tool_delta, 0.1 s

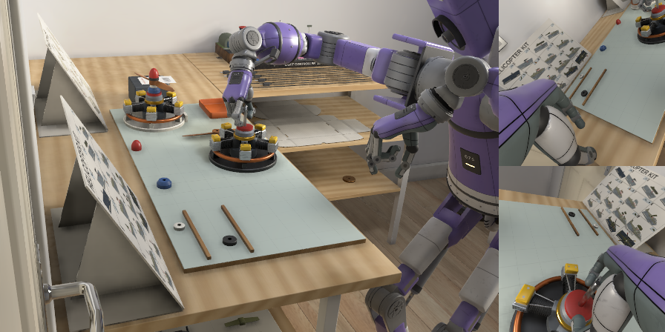R 22 565 1457, 20 98 -5, -38 3 -92, 29, tips 15 17 107, 16 76 108, 6 45 62, -10 43 56. L 283 461 997, 0 100 0, 98 0 -20, 18, tips 15 -25 125, 15 -70 126, 6 -44 74, -10 -40 66. Base. Camera 675, 2 43 90, 100 -6 0

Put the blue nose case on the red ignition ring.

R508499456500500501504t500497501i499503501m500499506r500499505 L500500500500500500499t500500500i500501500m500501499r500500499 B500500500
